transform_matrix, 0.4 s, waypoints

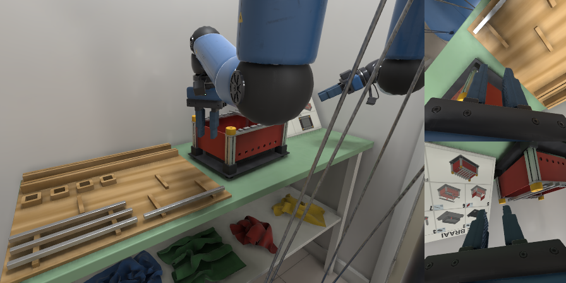R 360 -403 216, 70 49 -51, -57 82 0, 26. L 386 105 163, 0 -1 -100, 83 56 0, 26. Base. Camera -106 443 362, 76 -55 -35, -58 -81 0
right matrix: -0.418 -0.574 0.704 0.360 -0.294 0.819 0.493 -0.403 -0.859 -0.001 -0.511 0.216; gripper: 0.026
left matrix: -0.555 0.832 -0.001 0.386 0.832 0.555 -0.006 0.105 -0.004 -0.004 -1.000 0.163; gripper: 0.026
base: 0.000 0.000 0.000

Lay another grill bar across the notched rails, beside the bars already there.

right matrix: -0.418 -0.574 0.704 0.360 -0.295 0.819 0.492 -0.403 -0.859 -0.002 -0.512 0.217
left matrix: -0.111 0.994 0.000 0.337 0.994 0.111 -0.006 0.229 -0.006 -0.001 -1.000 0.083
